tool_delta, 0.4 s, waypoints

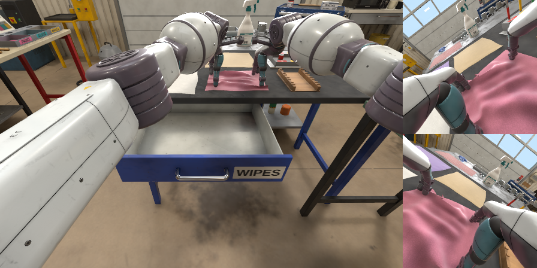R 264 356 837, -1 100 1, 1 -1 100, 119, tips 21 -12 152, 29 121 156, 6 136 152. L 63 356 836, 0 100 1, -1 1 -100, 104, tips 22 7 151, 30 -114 154, 7 -120 153. Base. Head 0 40. Camera 1236, 0 64 77, 100 0 0

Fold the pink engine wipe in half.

R499500504501500500477t501513503i500501500m500491503 L500500501500500500487t500490503i500502500m500507502 B500500500 E499500
